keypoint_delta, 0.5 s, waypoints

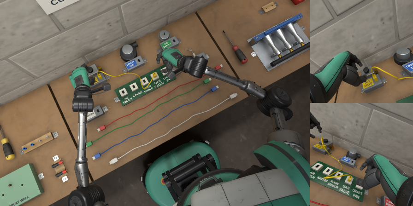R 27 942 368, -35 93 -8, -47 -10 88, 17, tips 15 24 124, 15 69 125, 7 44 74, -10 41 65, -21 39 59. L -278 943 330, 6 92 38, 46 31 -83, 18, tips 15 -25 124, 15 -72 125, 6 -43 74, -10 -41 65, -22 -39 59. Base. Camera 1070, 0 98 21, 100 0 0

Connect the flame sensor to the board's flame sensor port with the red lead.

R582475455558506616557479618t500499500i500500500m500500500r500499501l500500500 L580476445371488442376488434t500501500i500502500m500500500r500501501l500500499 B500500500
